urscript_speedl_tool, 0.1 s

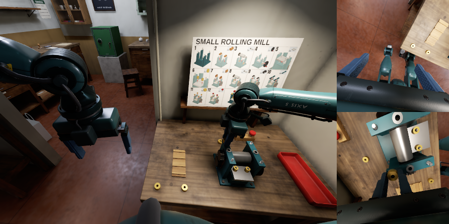R 236 400 334, 0 100 0, -18 0 -98, 24. L -165 281 197, 0 100 -1, 99 0 12, 110. Base. Camera 551, 0 61 79, 100 0 0

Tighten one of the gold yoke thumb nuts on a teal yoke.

speedl(in_tool([0.000, 0.000, 0.000, 0.00, 0.00, 0.14]), a=5) # right
rq_move(255) # right
speedl(in_tool([0.000, 0.000, 0.000, 0.00, 0.00, 0.00]), a=5) # left
rq_move(0) # left
set_base([0.000, 0.000, 0.00])
